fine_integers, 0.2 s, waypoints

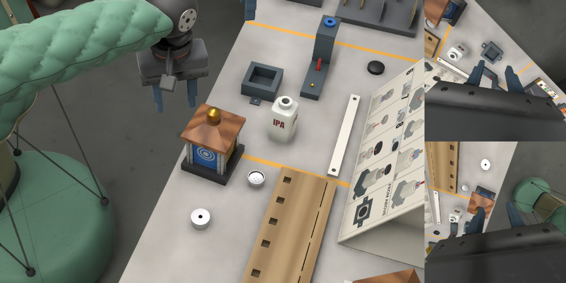R 600 -136 1066, 0 -1 -100, -86 -50 0, 46. L 643 184 1043, 1 0 -100, -44 90 0, 46. Camera 886 -810 1873, -19 59 -78, 95 31 0
59990,-13598,106622,27206,-15666,110,4638,64259,18448,104257,-6996,30562,-48,4589

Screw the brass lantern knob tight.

done
